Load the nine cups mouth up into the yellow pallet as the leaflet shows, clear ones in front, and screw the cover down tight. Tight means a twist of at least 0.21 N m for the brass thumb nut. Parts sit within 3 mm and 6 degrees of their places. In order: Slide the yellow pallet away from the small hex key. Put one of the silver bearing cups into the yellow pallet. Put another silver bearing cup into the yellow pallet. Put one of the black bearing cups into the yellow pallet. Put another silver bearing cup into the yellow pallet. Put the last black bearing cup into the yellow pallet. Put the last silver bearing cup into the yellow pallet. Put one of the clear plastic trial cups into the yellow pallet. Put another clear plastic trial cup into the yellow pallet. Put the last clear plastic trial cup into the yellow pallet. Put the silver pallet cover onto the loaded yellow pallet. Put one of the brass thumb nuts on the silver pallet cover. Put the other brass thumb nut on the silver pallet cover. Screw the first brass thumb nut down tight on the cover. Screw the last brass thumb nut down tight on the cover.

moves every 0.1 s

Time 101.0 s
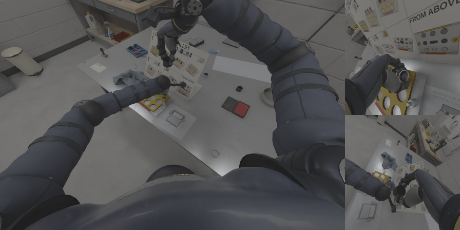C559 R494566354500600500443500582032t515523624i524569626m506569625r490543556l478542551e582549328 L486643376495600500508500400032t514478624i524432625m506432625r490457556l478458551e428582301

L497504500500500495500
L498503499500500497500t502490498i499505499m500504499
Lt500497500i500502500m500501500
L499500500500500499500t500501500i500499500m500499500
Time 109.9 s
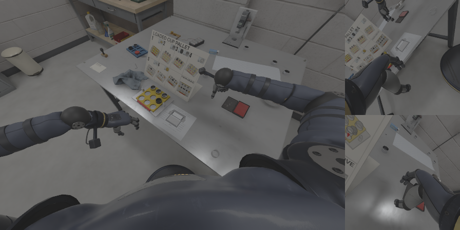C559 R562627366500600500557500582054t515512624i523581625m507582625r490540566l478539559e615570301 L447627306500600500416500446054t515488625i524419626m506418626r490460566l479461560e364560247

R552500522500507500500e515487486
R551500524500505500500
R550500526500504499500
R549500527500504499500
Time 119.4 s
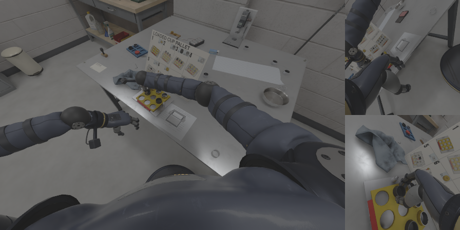C559 R456643384498600500492500600032t516522624i523568625m506569625r490543556l478542551e531580323 L447627306500600500416500446054t515488625i524419626m506418626r490460566l479461560e364560247

R498501500500500497500t499509498i500496499m500496498e491494499
R499500500500500498500t500503500i500499500m500498500e495496499
Rt501499500i500501500m500501500
Rt501498500i500502500m500502500
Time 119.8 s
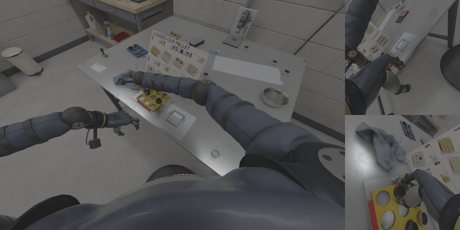C559 R456643384502600500492500600034t515520625i524569626m506570626r490543556l478542551e528579323 L447627306500600500416500446054t515488625i524419626m506418626r490460566l479461560e364560247

Rt501497500i500504500m500503500
Rt500496500i500505500m500504500
R500500499t500496500i500506500m500506500r500499502l501498502
Rt500499500m500504500r500498506l501497503
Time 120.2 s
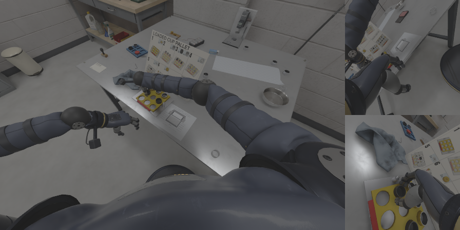C559 R456643384501600500492500600043t515517625i524574626m506575626r490543557l478541551e528579323 L447627306500600500416500446054t515488625i524419626m506418626r490460566l479461560e364560247

Rr500499504l500499504
Rl500499503
Rr500500502
Rl500500502
Rr500500502l501500502
Rr500500502
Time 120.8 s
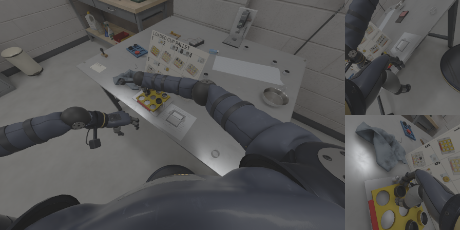C559 R456643383502600500492500600045t515517625i524576626m506577626r490541562l478539556e528579323 L447627306500600500416500446054t515488625i524419626m506418626r490460566l479461560e364560247

Rr500500502l501500502
R500499500r500500502
R500492500500500501500l500500502
R502483500r500499501
R507470498500498501500r500499501
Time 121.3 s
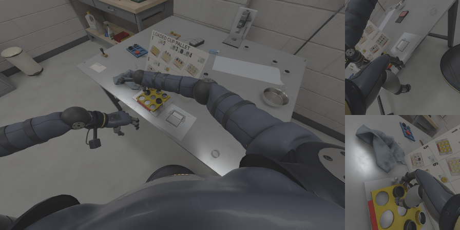C559 R456640383501600500492500600045t515517625i524576626m506577626r490541565l479539559e530577324 L447627306500600500416500446054t515488625i524419626m506418626r490460566l479461560e364560247

R514462495500495501500t500496500i500504500m500504500
R528462492500489500500i500505500m500505500e548484515
R540467489500484500500e562485512
R547473486500481500500t500498500e568487506
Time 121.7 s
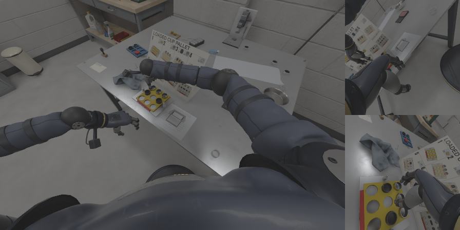C559 R467625380500600501477499597052t515514625i524581626m506581626r490540566l479539560e549572329 L447627306500600500416500446054t515488625i524419626m506418626r490460566l479461560e364560247

R547477485499480500500
R547481485499480499500
R547483486499480499500
R547484486499480500500
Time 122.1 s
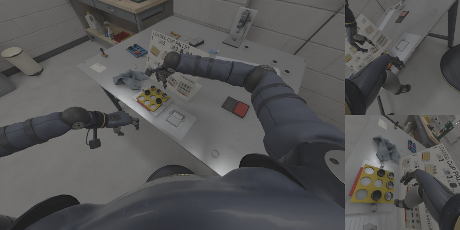C559 R487616374501600501450499587054t515513625i524581626m506581626r490540566l479539560e576567328 L447627306500600500416500446054t515488625i524419626m506418626r490460566l479461560e364560247

R547484486499480500500
R548484485499480500500
R547484485499480500500e548484476
R547484486499481500500
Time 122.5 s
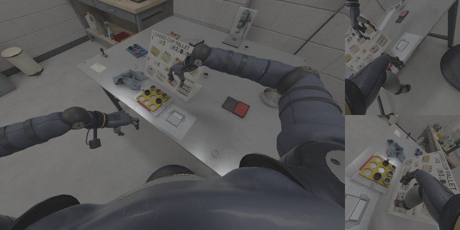C559 R506609368500600501427500569054t515513625i524581626m506581626r490540566l479539560e598562319 L447627306500600500416500446054t515488625i524419626m506418626r490460566l479461560e364561247

R546484486499481500500
R544485487499481500500
R541486488500483500500
R531489491500487500500
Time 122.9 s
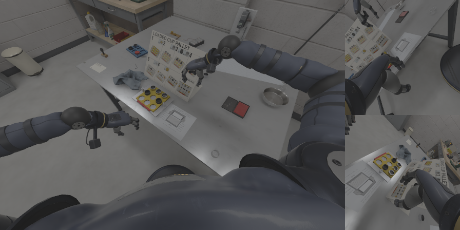C559 R525602363500600501412500547054t515513625i524581626m506581626r490540566l479539560e612557308 L447627306500600500416500446054t515488625i524419626m506418626r490460566l479461560e364560247

R520493494499492500500
R509498498499496500500
R503500500
hold
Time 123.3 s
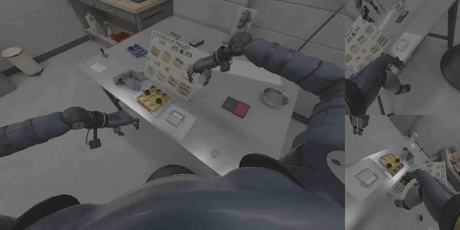C559 R530601361500600501408500540054t515513625i524581626m506581626r490540566l479539560e615557304 L447627306500600500416500446054t515488625i524419626m506418626r490460566l479461560e364560247

hold
B500500499
B504500492
B511500477
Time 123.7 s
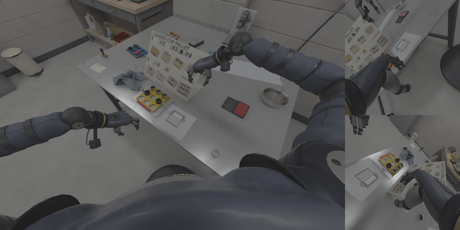C559 R530600362500600501408500540054t515513625i524581626m506581626r490540566l479539560e615557305 L447627306500600500416500446054t515488625i524419626m506418626r490460566l479461560e364561247

B519499458
R501502502 L501501503 B526498439
R503501502 B531497427
B534497419
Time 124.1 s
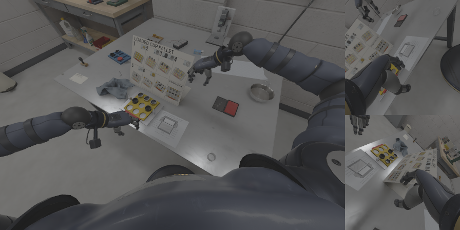C559 R531601361500600500408500540054t515513625i524581626m506581626r490540566l479539560e614557305 L447627306500600500416500446054t515488625i524419626m506418626r490460566l479461560e364561242

R502500500 B536496417
B535496419
B532496427
B527497439
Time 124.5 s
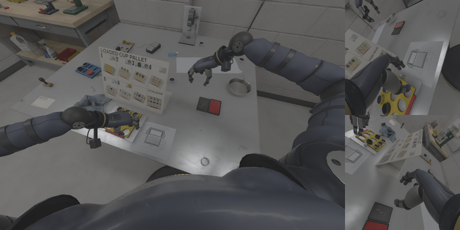C559 R531601361500600500408500540054t515513625i524581626m506581626r490540566l479539560e616557304 L447627306500600500416500446054t515488625i524419626m506418626r490460566l479461560e364561247

B521497454
R499499498 B514498471
R498499498 B508498490
R497499499 L498499498 B513498506
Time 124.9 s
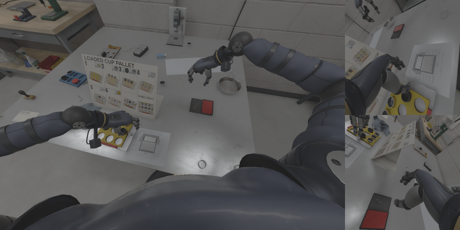C559 R531601361500600500408500540054t515513625i524581626m506581626r490540566l479539560e616557304 L447627306500600500416500446054t515488625i524419626m506418626r490460566l479461560e364561247

B526498517
B541499525
R498503506 L499503505 B550500531
B553500532
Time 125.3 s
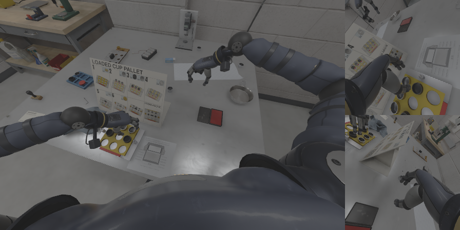C559 R530601361500600500408500540054t515513625i524581626m506581626r490540566l479539560e617557300 L446627306500600500416500446054t515488625i524419626m506418626r490460566l479461560e365560245

B548500527
B536499522
B521499514
R502498496 L502498497
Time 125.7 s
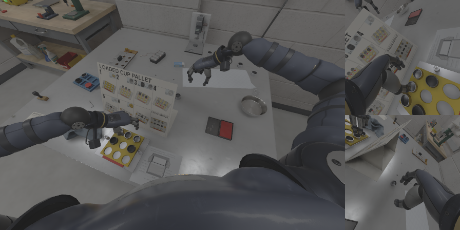C559 R530601361500600500408500540054t515513625i524581626m506581626r490540566l479539560e616557303 L447627306500600500416500446054t515488625i524419626m506418626r490460566l479461560e365560246

hold
hold
L500500500
hold
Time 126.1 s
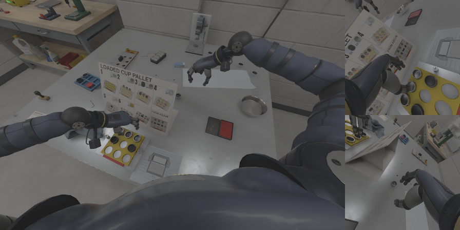C559 R530601361500600500408500540054t515513625i524581626m506581626r490540566l479539560e615557305 L447627306500600500416500446054t515488625i524419626m506418626r490460566l479461560e364560247

hold
hold
hold
hold
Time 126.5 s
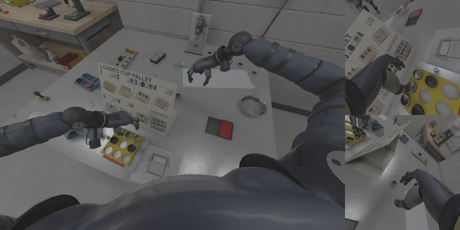C559 R530601361500600501408500540054t515513625i524581626m506581626r490540566l479539560e615557305 L447627306500600500416500446054t515488625i524419626m506418626r490460566l479461560e364561247

hold
R496504502 B500500500
R491509504500498500500
R484517510500496500500
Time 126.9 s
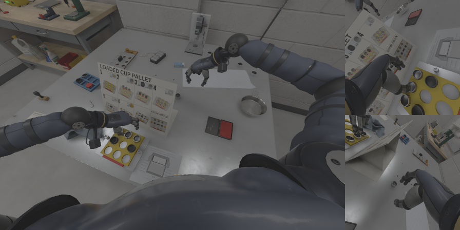C559 R528603363500600500408500539054t515513625i524581626m506581626r490540566l479539560e614558306 L447627306500600500416500446054t515488625i524419626m506418626r490460566l479461560e364561247

R479524516500495500500
R474531520500494500500
R472534521500493500500
R473536521500492500500
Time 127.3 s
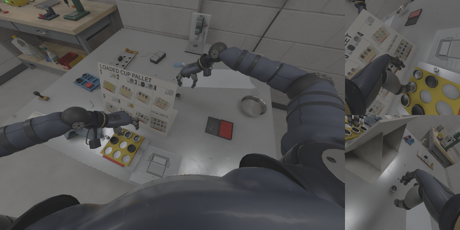C559 R517617371500600500404500529054t515513625i524581626m506581626r490540566l479539560e603564315 L447627306500600500416500446054t515488625i524419626m506418626r490460566l479461560e364560247

R474537519501493500500
R478537516501494500500
R483534513501495500500e474514510
R489526509
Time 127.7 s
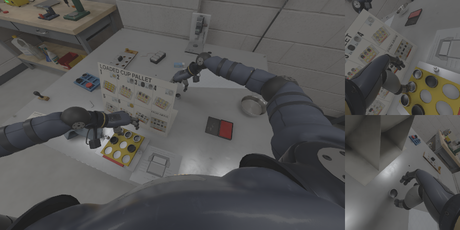C559 R508632377500600500402500521054t515513625i524581626m506581626r490540566l479539560e589572321 L447627306500600500416500446054t515488625i524419626m506418626r490460566l479461560e364561247

R495516504
R499508501
hold
hold
hold
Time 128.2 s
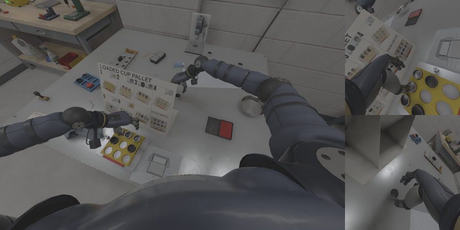C559 R507635378500600500402500521054t515513625i524581626m506581626r490540566l479539560e587574321 L447627306500600500416500446054t515488625i524419626m506418626r490460566l479461560e364561247

R500506500
R501512499
R501518499
R501521500
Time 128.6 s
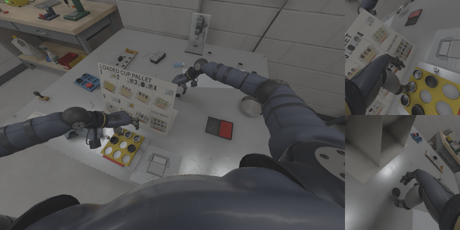C559 R508638378500600501402500521054t515513625i524581626m506581626r490540566l479539560e586576321 L447627306500600500416500446054t515488625i524419626m506418626r490460566l479461560e364561247

R501520500
R500515500
R500508500
hold
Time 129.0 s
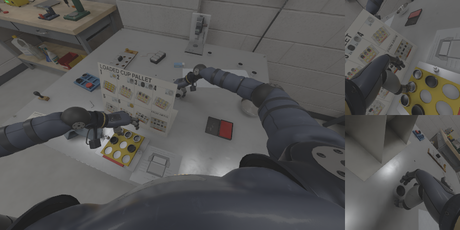C559 R508646378500600500402500521054t515513625i524581626m506581626r490540566l479539560e585580320 L447627306500600500416500446054t515488625i524419626m506418626r490460566l479461560e364561247

R500500499
Rt500505500i500496500m500495500
Ri500495500
Rt500505500i500495500m500495500
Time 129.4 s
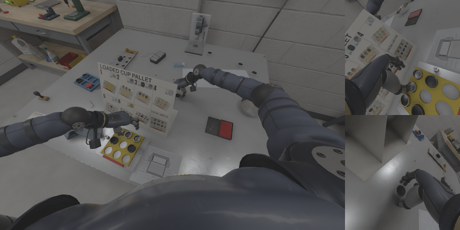C559 R508646378500600501402500521047t515516625i524578626m506578626r490540566l479539560e585580320 L447627306500600500416500446054t515488625i524419626m506418626r490460566l479461560e364561247

Rt500504500i500494500m500495500
Rt499504500i500494500m500495500
Rt499504500i500494500m500495500
Rt500504500i500494500m500494500
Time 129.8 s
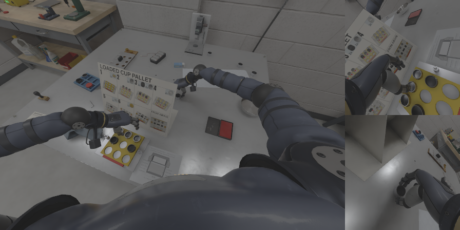C559 R508646378500600501402500521037t515520625i524572626m506573626r490540566l479539560e585580320 L447627306500600500416500446054t515488625i524419626m506418626r490460566l479461560e364561247

Rt500505500i500494500m500494500
Rt500502499i500498499m500499499
Rt501506499m500499499r500500498l500500498
Rr500500497
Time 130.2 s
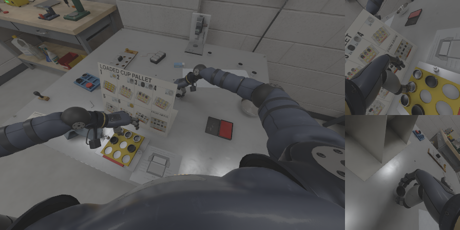C559 R508646378500600501402500521034t515521624i524569625m506570625r490540566l479539559e585580320 L447627306500600500416500446054t515488625i524419626m506418626r490460566l479461560e364561247

Ri499497500m500497499r500500497l501500497
Ri499496500r500500497l501501498
hold
hold
R500492500t500505499r500501499l500500499 L502496502500501500500
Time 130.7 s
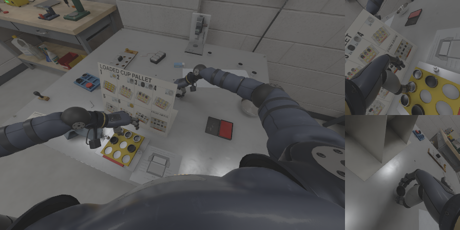C559 R508646378500600501402500521033t515522625i524569626m506570625r490540562l479540556e585580320 L447627306500600500416500446054t515488625i524419626m506418626r490460566l479461560e364561247

R500482500 L505490505500503500500
R500467500 L509481510500506500500
R500456500e510478504 L511473514500508500500
R500447499e510474505 L514466518500509500500
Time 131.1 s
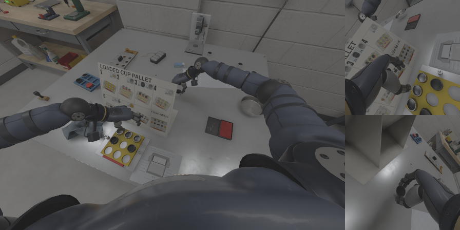C559 R508634378500600501402500521033t515521624i524569626m506570625r490541561l479540555e588574321 L450620310500600500412500452054t515488625i524419626m506418626r490460566l479461560e366559253

R500444497e509474504 L515462519500510500500
R499443496e508474503 L515464518500510500500
R499444494 L513469516500509500500
R498444491 L509478512500506500500
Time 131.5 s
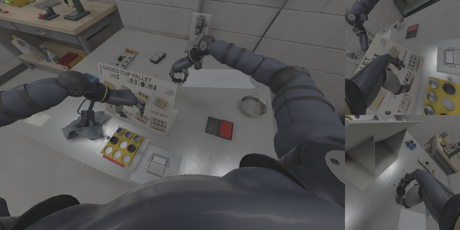C559 R507610376500600501402500521033t515521624i524569626m506570625r490541561l479540555e591563322 L456605318500600500406500465054t515488625i524419626m506418626r490460566l479461560e369554264

R497444489499499500500 L506486507500504500500
R496445484 L503493503
R494447480500499500500e503475501
R492452473500498500500e505475499
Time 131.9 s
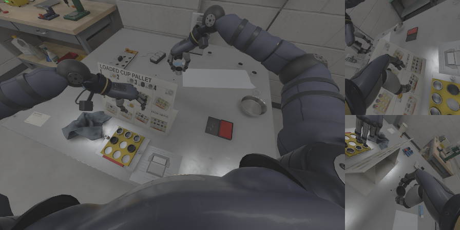C559 R506586370500600501402500520033t515521624i524569626m506570625r490541561l479540555e593553323 L458601320500600500405500469054t515488625i524419626m506418626r490460566l479461560e371553267

R491457466e504479499
R489468458499498500500
R488478452500497500500
R486490448500497500500
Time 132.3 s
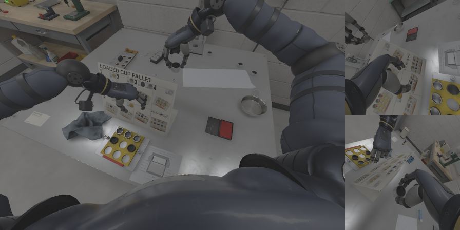C559 R502573355500600501402500518033t515521624i524569626m506570625r490541561l479540555e595546322 L458601320500600500405500469054t515488625i524419626m506418626r490460566l479461560e371553267

R486499446499497500500
R485504445499497500500
R485505446499497500500e499495501
R484506446
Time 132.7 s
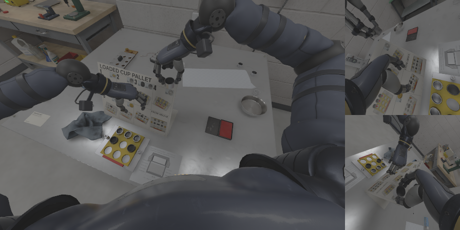C559 R496572332500600501401500513033t515521624i524569626m506570625r490541561l479540555e596545321 L458601320500600500405500469054t515488625i524419626m506418626r490460566l479461560e371553267

R483508447500499500500
R480510448
R478513450499502500500
R475517452499505500500
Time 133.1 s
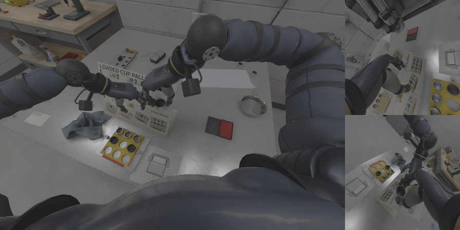C559 R487577307500600501401500513033t515521624i524569626m506570625r490541561l479540555e587543326 L458600320500600500405500469054t515488625i524419626m506418626r490460566l479461560e371553267

R471520456500508501500
R467525463500512501500
R465529470499515500500
R464531479499517500500
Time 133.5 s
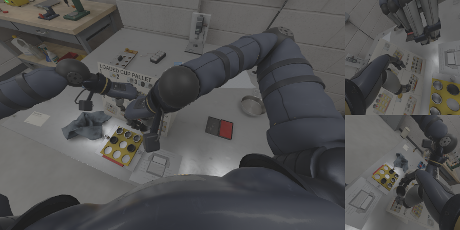C559 R474587290500600500404500529033t515521624i524569626m506570625r490541561l479540555e562544332 L458600320500600500405500469054t515488625i524419626m506418626r490460566l479461560e371553267

R465531489500519501500
R468531497500520501500
R470530502500520500500t499506499m500498500
R471529506500520500500
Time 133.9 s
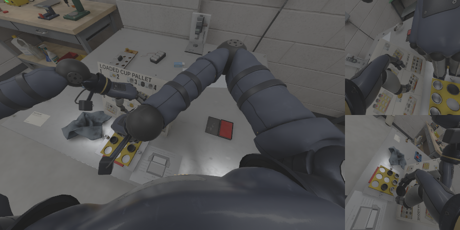C559 R460601288500600500416500555033t515521624i524569626m506570625r490541561l479540555e538552331 L458600320500600500405500469054t515488625i524419626m506418626r490460566l479461560e371553267

R471529508500520501500e466527489
R472529508500519501500e470540485
R472530508500519500500e473551480
R472532509500520500500e475556474
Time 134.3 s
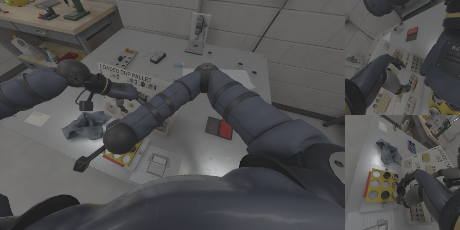C559 R447614291500600500435500576033t514521624i524569626m506570626r490541561l479540555e525568325 L458601320500600500405500469054t515488625i524419626m506418626r490460566l479461560e371553267

R472534509501519500500e478553470
R474537508501518500500e481548468
R478537507500516500500t502505499e486545467
R486531504500510500500e494536473
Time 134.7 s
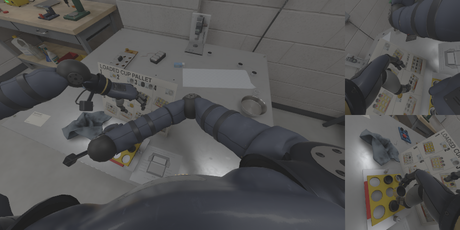C559 R436629294500600500458500591033t514521624i524569626m506570626r490541561l479540555e517589311 L458601320500600500405500469054t515488625i524419626m506418626r490460566l479461560e371553267

R495522502501505500500e499521484
R499512502
hold
hold
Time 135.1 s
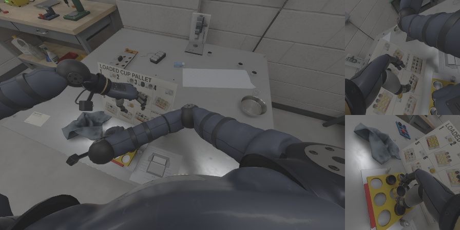C559 R434635295500600501462499592033t515521624i524569626m506570626r490541561l479540555e516594307 L458601320500600500405500469054t515488625i524419626m506418626r490460566l479461560e371553267

hold
R501504500499500502500t500510499i500495499m500496499r500500499l500501499
R501508501498500503500t501513498i499493498m500494498r500501498l500501498e510511496
R502511502497500505500r500501497e514516494
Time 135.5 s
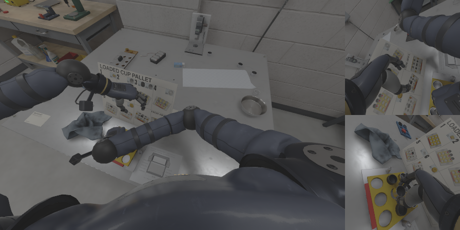C559 R434637295497600499462500592032t515522624i524568626m506569626r490542560l478541554e518597307 L458601320500600500405500469054t515488625i524419626m506418626r490460566l479461560e371553267

R502511501497500506500t501513497i499493498l500501498e515515495
R501509500r500501497l500501498e510510497
R501506501500500502500l500501498
R502503501500500501500
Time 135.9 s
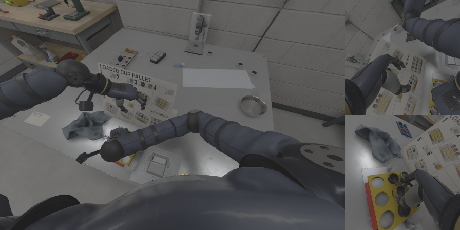C559 R435641295492600497462500592032t515522624i524568625m506569625r490543556l478542552e522601305 L458601320500600500405500469054t515488625i524419626m506418626r490460566l479461560e371553267

R504501501
R503502501500500498500
R500503500501500496500
R498503499502500495500
